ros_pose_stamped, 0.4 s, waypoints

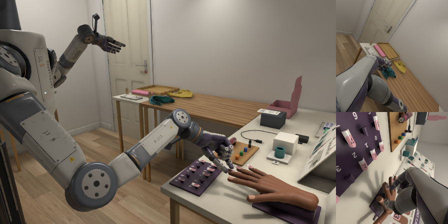R 670 -238 81, 36 -69 -62, 82 55 -14, 14, tips 15 27 125, 15 67 126, 7 44 74, -10 40 66, -21 39 59. L 419 543 464, 94 10 -34, 12 -99 6, 96, tips 15 12 123, 21 -106 124, 4 -106 125, -13 -107 122, -28 -104 102. Base. Camera 318 -798 467, 25 92 -29, 96 -27 -2
right_pose: {position: {x: 0.6702, y: -0.2382, z: 0.0813}, orientation: {x: 0.398, y: 0.809, z: -0.258, w: 0.349}}
right_gripper: {position: 0.0135}
right_thumb: {thumb_x: 0.0149, thumb_y: 0.0269, thumb_z: 0.1247}
right_index: {index_x: 0.0148, index_y: 0.0670, index_z: 0.1258}
right_middle: {middle_x: 0.0065, middle_y: 0.0439, middle_z: 0.0737}
right_ring: {ring_x: -0.0097, ring_y: 0.0398, ring_z: 0.0657}
right_little: {little_x: -0.0211, little_y: 0.0391, little_z: 0.0592}
left_pose: {position: {x: 0.4186, y: 0.5431, z: 0.4636}, orientation: {x: -0.816, y: -0.068, z: -0.574, w: 0.011}}
left_gripper: {position: 0.0960}
left_thumb: {thumb_x: 0.0150, thumb_y: 0.0120, thumb_z: 0.1231}
left_index: {index_x: 0.0211, index_y: -0.1056, index_z: 0.1242}
left_middle: {middle_x: 0.0040, middle_y: -0.1062, middle_z: 0.1253}
left_ring: {ring_x: -0.0126, ring_y: -0.1069, ring_z: 0.1215}
left_little: {little_x: -0.0282, little_y: -0.1044, little_z: 0.1022}
base: {forward: 0.0000, left: 0.0000, turn_left: 0.000}

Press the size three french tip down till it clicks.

right_pose: {position: {x: 0.6702, y: -0.2391, z: 0.0727}, orientation: {x: 0.398, y: 0.809, z: -0.257, w: 0.349}}
right_gripper: {position: 0.0142}
right_thumb: {thumb_x: 0.0151, thumb_y: 0.0258, thumb_z: 0.1247}
right_index: {index_x: 0.0154, index_y: 0.0675, index_z: 0.1259}
right_middle: {middle_x: 0.0064, middle_y: 0.0439, middle_z: 0.0731}
right_ring: {ring_x: -0.0099, ring_y: 0.0401, ring_z: 0.0649}
right_little: {little_x: -0.0209, little_y: 0.0391, little_z: 0.0593}
left_pose: {position: {x: 0.4185, y: 0.5430, z: 0.4637}, orientation: {x: -0.816, y: -0.068, z: -0.574, w: 0.011}}
